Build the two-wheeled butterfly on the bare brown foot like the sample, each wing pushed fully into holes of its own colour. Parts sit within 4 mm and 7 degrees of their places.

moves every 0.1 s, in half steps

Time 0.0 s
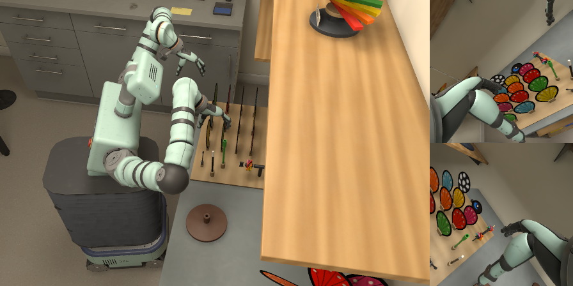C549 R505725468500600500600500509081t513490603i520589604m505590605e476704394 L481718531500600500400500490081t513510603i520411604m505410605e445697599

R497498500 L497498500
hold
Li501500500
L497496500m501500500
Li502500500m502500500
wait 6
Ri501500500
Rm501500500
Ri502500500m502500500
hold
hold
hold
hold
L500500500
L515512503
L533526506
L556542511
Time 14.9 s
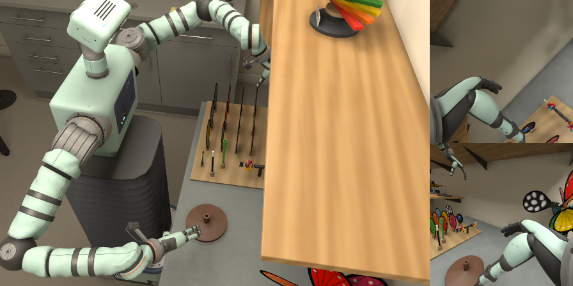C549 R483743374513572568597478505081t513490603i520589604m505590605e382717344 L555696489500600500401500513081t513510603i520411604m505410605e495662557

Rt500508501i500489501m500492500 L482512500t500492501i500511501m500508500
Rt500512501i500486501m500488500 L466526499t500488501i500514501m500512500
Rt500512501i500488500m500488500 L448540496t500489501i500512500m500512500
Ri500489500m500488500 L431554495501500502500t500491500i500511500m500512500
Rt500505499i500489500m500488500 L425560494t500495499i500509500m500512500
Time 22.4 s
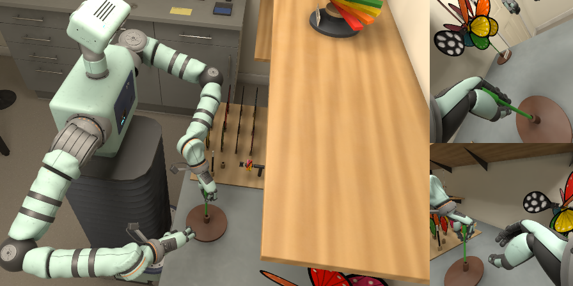C549 R483743374513572568597477505026t513520604i520559606m505558605e382718344 L502764416500600497429502571000t512470604i521457606m505457604e501704506

hold
hold
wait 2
L500498503
L501502502
L501504502
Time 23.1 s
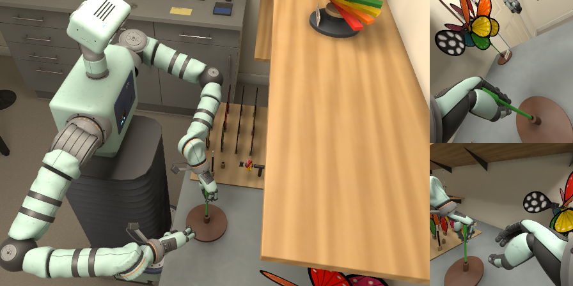C549 R483743374513572568597477505026t513520604i520559606m505558605e382718344 L502764416499600496429502571000t512470604i521457606m505457604e501704507

L498506501
L497508503
L497508503
L498508501
L500508503
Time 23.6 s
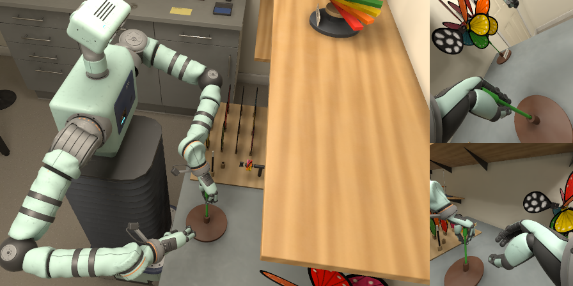C549 R483743374513572568597477505026t513520604i520559606m505558605e382718344 L502767416499600496429502571000t512470604i521457606m505457604e500706506

L498506504
L497502503
hold
hold
L498514501
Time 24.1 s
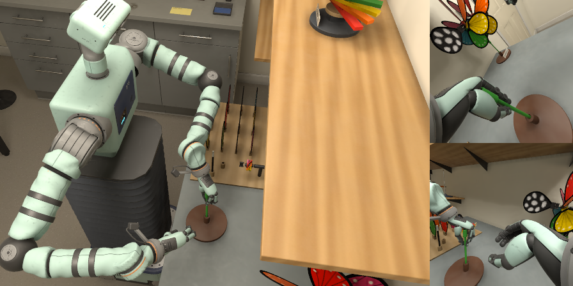C549 R483743374513572568597477505026t513520604i520559606m505558605e382718344 L502769417499600496429502571000t512470604i521457606m505457604e500707507

L497530503
L497532503
L498528501499500498500
L497524503
L497520503
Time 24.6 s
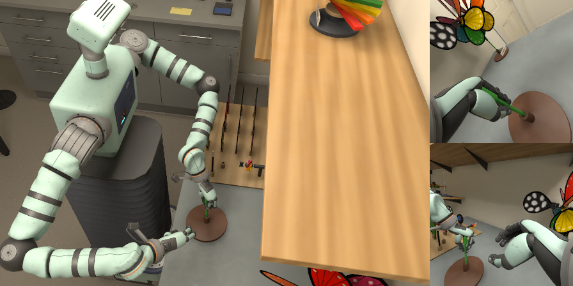C549 R483743374513572568597477505026t513520604i520559606m505558605e382718344 L502777416500600496429503571000t512470604i521457606m505457604e498713506

L498522504
L498526504
Lt501494499i499503499
L497524505
hold
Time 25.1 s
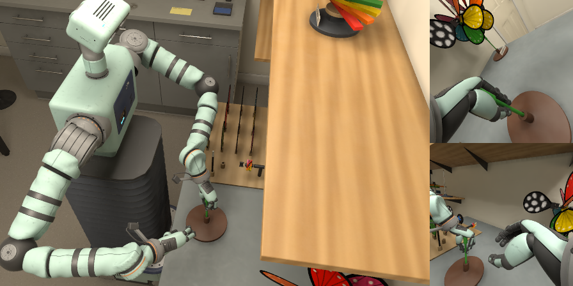C549 R483743374513572568597477505026t513520604i520559606m505558605e382718344 L502778416499600496429502571001t511471605i521459605m505457604e498713506

hold
L495510507t502495499i499502499
L497496505t501499500i500501500e502494499
L495490504t500501500i500501500m500499500
L495486504t500502500i499500500m500498500
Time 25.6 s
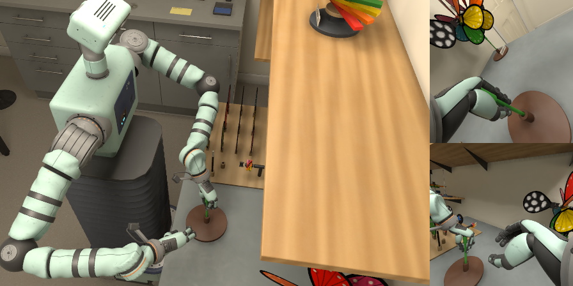C549 R483743373513572568597477505026t513520604i520559606m505558605e382718344 L502777416499600496429502571001t511471605i521457606m505457604e498712506

L495480504t500503500i499499500m500497500
L497478503t500504500i500498500m500497500
L500476503t500506499i501493499m500494500
L500470503t501509500i500482498m500488501
L500460503t501511500i499477498m500485501
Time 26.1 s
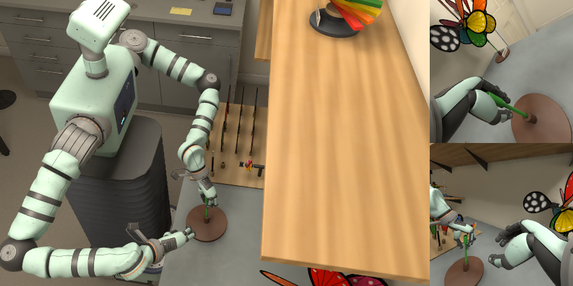C549 R483743374513572568597477505026t513520604i520559606m505558605e382718344 L502771416500600496429503571015t511478605i521451605m505450604e499709506

L500452503t501507500i499485499m500488501
L498436501t501503500i499495501
L498428507
L500436528502490499500e514452517
L502450556503478500500i500501500
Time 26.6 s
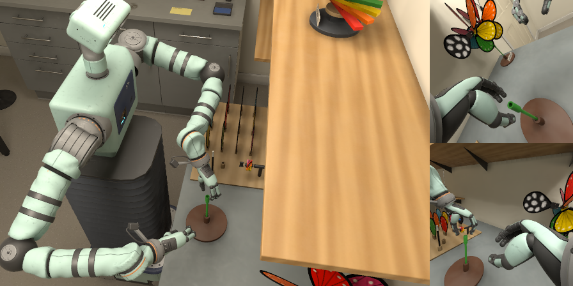C549 R483743374513572568597477505026t513520604i520559606m505558605e382718344 L502755419501600496427503569035t512484605i520437606m505438605e503699509

L502470576501472502500
L504488587501468502500
L505496591504464502500
L504496593504464502500
L502496591504464502500
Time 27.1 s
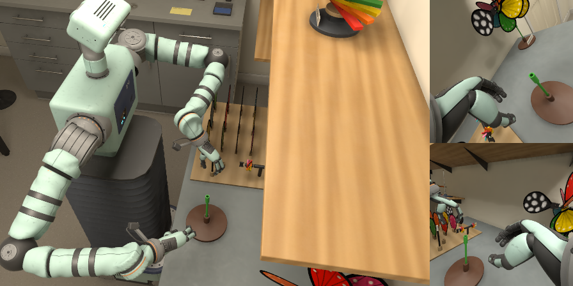C549 R483743374513572568597477505026t513520604i520559606m505558605e382718344 L504751442500600498410501544034t512484605i520437605m505438605e505694523

L502498591504464502500
L504502593503466500500
L505510591503470500500
L503524583504476502500
L503538570503484500500
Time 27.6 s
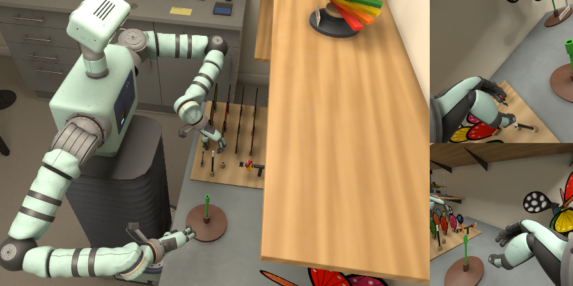C549 R483743374513572568597477505026t513520604i520559606m505558605e382718344 L505754466500600500401500516034t512484605i520437605m505438605e505692539

L502538550
L498530533e493514524
L498516517501498502500
hold
hold
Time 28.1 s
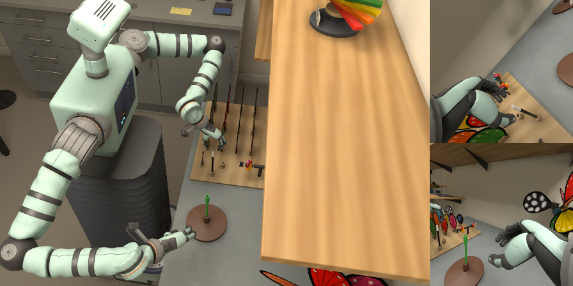C549 R483743374513572568597477505026t513520604i520559606m505558605e382718344 L505761473499600500401499512034t512484605i520437605m505438605e503695545

hold
L500518503t500496500i500503500m500503500
L500540503t500494500i500505500m500505500
L497560503t500494500i500505500m500505500
L497572503t500494500i500506500m500505500
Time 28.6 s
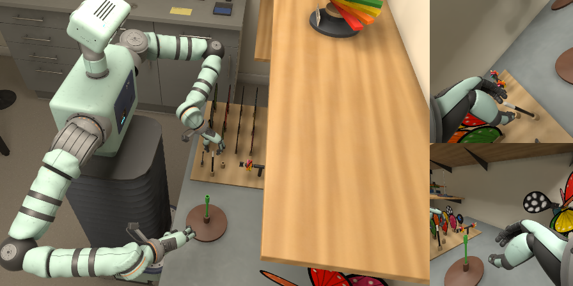C549 R483743374513572568597477505026t513520604i520559606m505558605e382718344 L505769473499600501401499512025t512480605i520442605m505442605e502701544

L497568503t500495500i500506500m500505500
L497554503t500495500i500506500m500505500e492534494
L497538503499500498500t500495500i500506500m500505500
L498524501t500495500i500506500m500505500
Lt500494500i500506500m500505500
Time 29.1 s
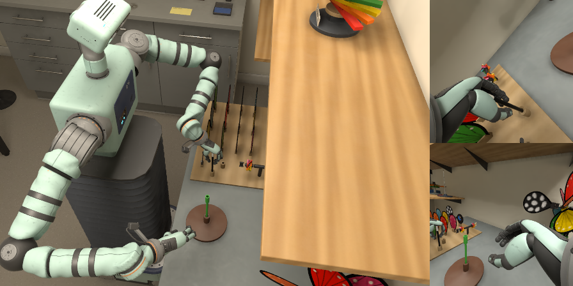C549 R483743374513572568597477505026t513520604i520559606m505558605e382718344 L505783473500600500401500512010t513472605i520450606m505449605e500711543

Lt500494500i500506500m500505500
L498498504t500494500i500506500m500505500
Lt500499499i500502499m500505500
L498498501t501496498i499504498m500501499
Lt501494498i499504498
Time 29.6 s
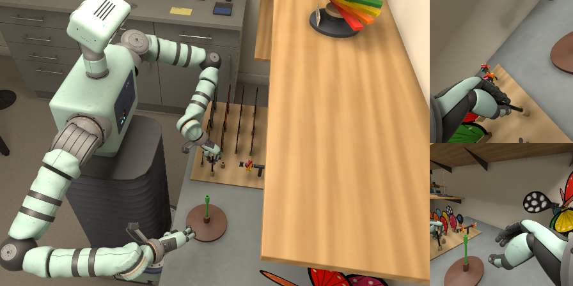C549 R483743374513572568597477505026t513520604i520559606m505558605e382718344 L505784473500600500401500512001t512468605i521455606m505456605e500711543

hold
hold
L498480501m500501500
L498462501
L499450498500502500500
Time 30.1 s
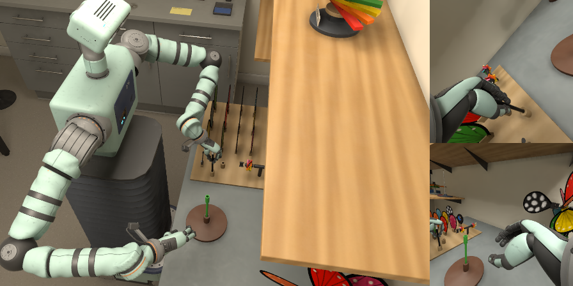C549 R483743374513572568597477505026t513520604i520559606m505558605e382718344 L505780473500600500401500512000t512467605i521455606m505454605e500709544

L499440493500504500500e512460495
L496430467500514500500e516452479
L493426441500524500500e518452462
L493426428500530500500
L493426425500532500500
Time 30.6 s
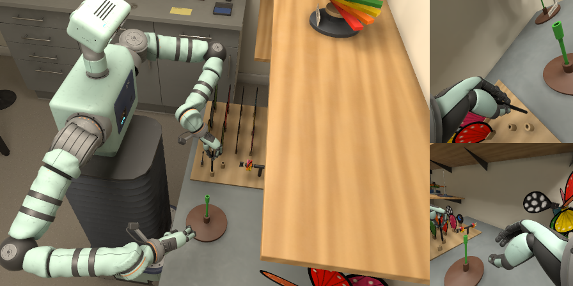C549 R483743374513572568597477505026t513520604i520559606m505558605e382718344 L504762461500600501404499529000t512467605i521455606m505455605e504697537

L492424424500532500500
L492424424500532500500
L492424424497532500500
L492426424497532500500
L492430424498532501500
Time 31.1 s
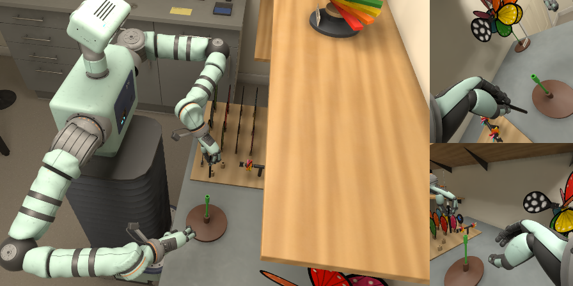C549 R483743374513572568597477505026t513520604i520559606m505558605e382718344 L503741439500600501418500557000t512467605i521455606m505455605e506685523

L492436424498530501500
L493460425499522498500t501495498m500501499
L494484430499514498500
L496502444
L495512463497502500500
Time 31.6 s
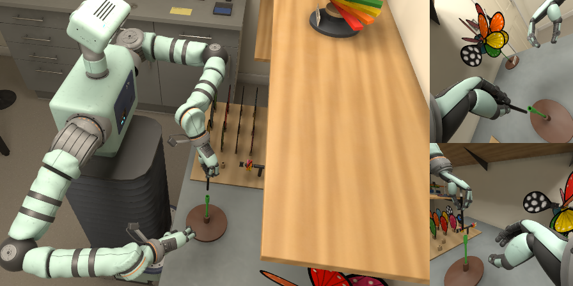C549 R483743374513572568597477505026t513520604i520559606m505558605e382718344 L501733419500600501429499571000t512467604i521455606m505454605e504682508

L496508483
hold
L498498504
hold
L498498501
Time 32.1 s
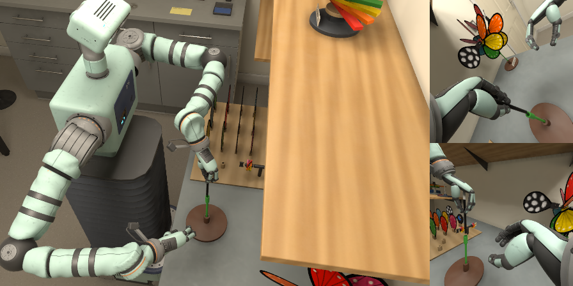C549 R483743374513572568597477505026t513520604i520559606m505558605e382718344 L501735417500600500429500571000t512467604i521455606m505454605e503684506

hold
hold
L497502503504500499500
L497506503507500499500
L498508501506500498500
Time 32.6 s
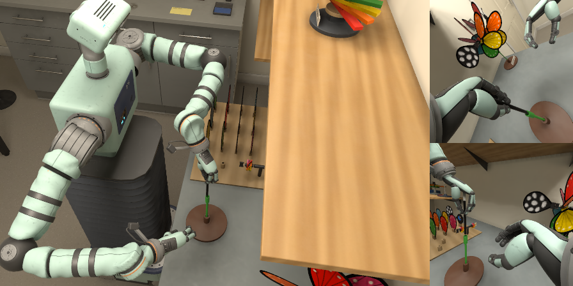C549 R483743374513572568597477505026t513520604i520559606m505558605e382718344 L501736417500600503429498571000t512467604i521455606m505454605e503684505

L498508501
L497508503500500500500
L497508503
L498508504
L498508504
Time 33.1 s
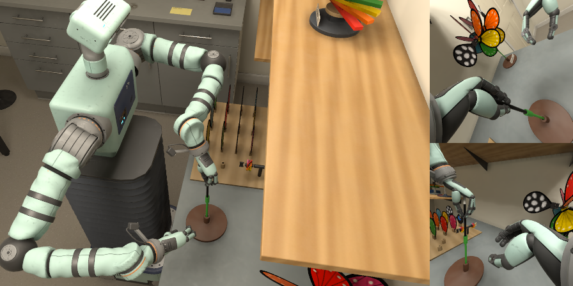C549 R483743374513572568597477505026t513520604i520559606m505558605e382718344 L501739417501600504429497571000t511467604i521455606m505454605e503685504

L498508501
L498504501
hold
hold
L497508503
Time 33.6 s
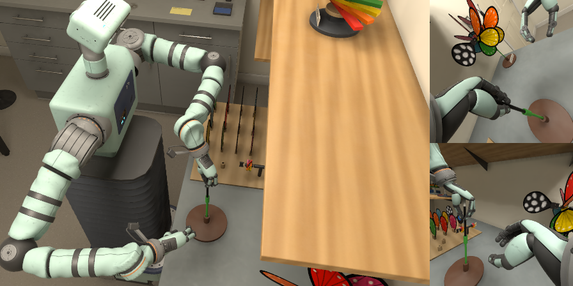C549 R483743374513572568597477505026t513520604i520559606m505558605e382718344 L501740417501600504429497571000t511467604i521455606m505454605e503686504

L498520501
L498522501501500502500
L497518503
L497516503
L498522504
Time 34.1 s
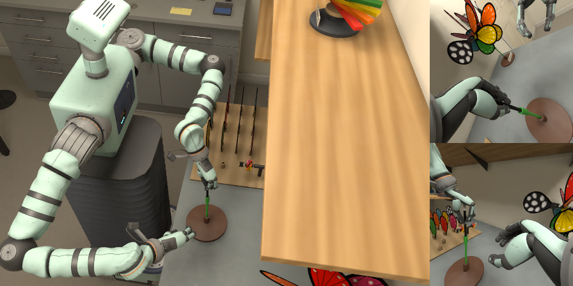C549 R483743374513572568597477505026t513520604i520559606m505558605e382718344 L501745416500600505429497571000t511467604i521457605m505455604e502689503

L500524503
L498528501
L497526503
hold
Li499501500
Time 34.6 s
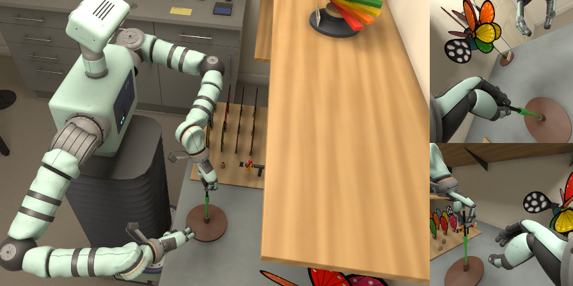C549 R483743374513572568597477505026t513520604i520559606m505558605e382718344 L501746416498600506429495571000t511470605i520458605m505456604e502690503

hold
L497522505
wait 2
L497508505
L497496505t502497500i501496501m500496501
L497488503t502507500i502487501m500488501
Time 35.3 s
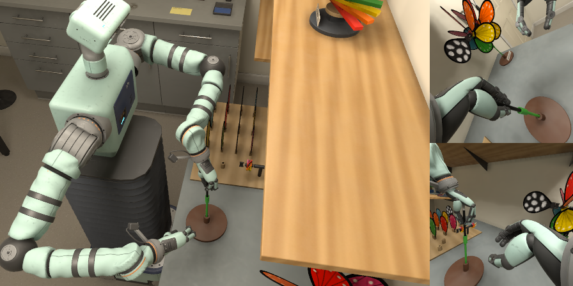C549 R483743374513572568597477505026t513520604i520559606m505558605e382718344 L501746416498600506429494571002t511469605i520456605m505454605e502690503

L495484504t502514500i501482501m500484501
L494482505t501514499i500484499m500486500
L495480504
L498476501t500504500i499496499m500497500
L501472502
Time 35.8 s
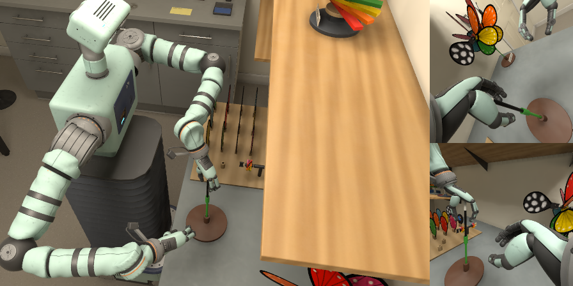C549 R483743374513572568597477505026t513520604i520559606m505558605e382718344 L501741417500600505429496571034t512484604i520438605m505437605e503687504

L500462503
L497450503
L497436503
L504432505
L525456515500508500500
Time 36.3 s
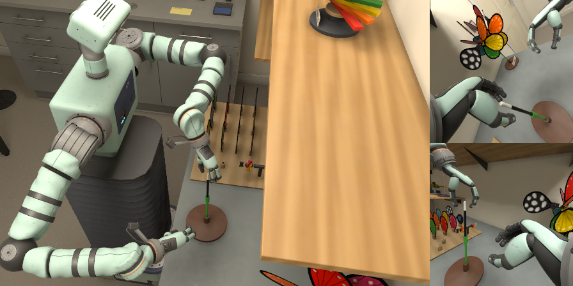C549 R483743374513572568597477505026t513520604i520559606m505558605e382718344 L501727417500600505429497571034t512484605i520437605m505437605e503678505

L547488529500516500500
L564522538497518500500
L571544543496520501500
L571550545498520501500
L568550548497520500500
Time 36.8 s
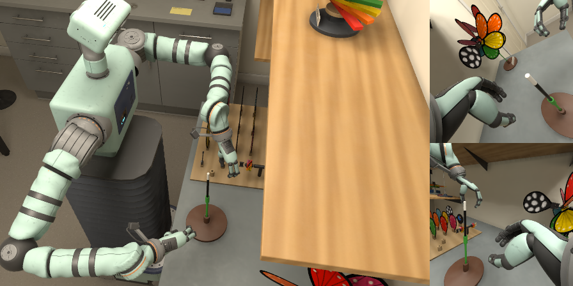C549 R483743374513572568597477505026t513520604i520559606m505558605e382718344 L519734426500600503443497582034t512484605i520437605m505437605e506688519

L564546553497520500500
L562544560500518500500
L559540566499516498500
L554536572497516500500
L550532580498514501500
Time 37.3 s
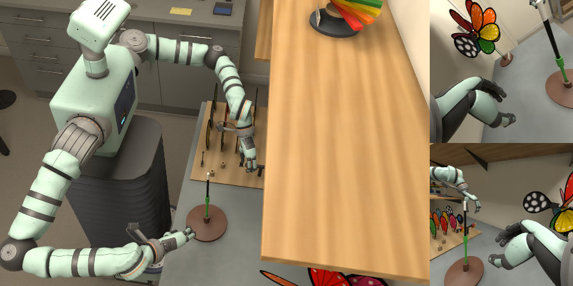C549 R483743374513572568597477505026t513520604i520559606m505558605e382718344 L536746442500600501458499591034t512484605i520437605m505437605e504699533

L547530583500512500500
L543530581499510498500
L542532577499510498500
L537542568500508500500
L531552557500506500500
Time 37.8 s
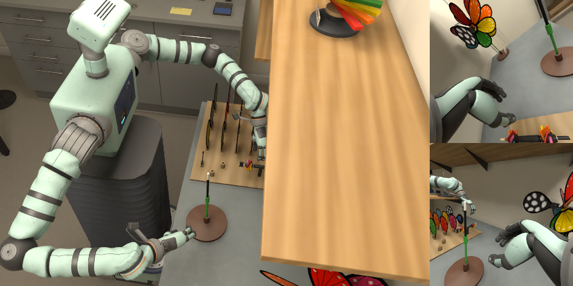C549 R483743374513572568597477505026t513520604i520559606m505558605e382718344 L549757463500600500467500594034t512484605i520437605m505437605e501707545

L526560544500504500500
L521564532
L515566524502502499500
L514562520
L510552515
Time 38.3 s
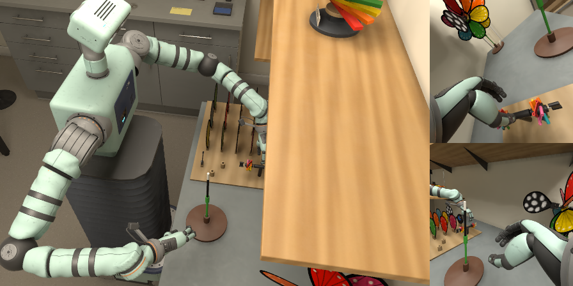C549 R483743374513572568597477505026t513520604i520559606m505558605e382718344 L555775472499600500469499595034t512484605i520437605m505437605e498717543

L506538511
L502518506
hold
hold
L498514501t500495500i500502500m500503500
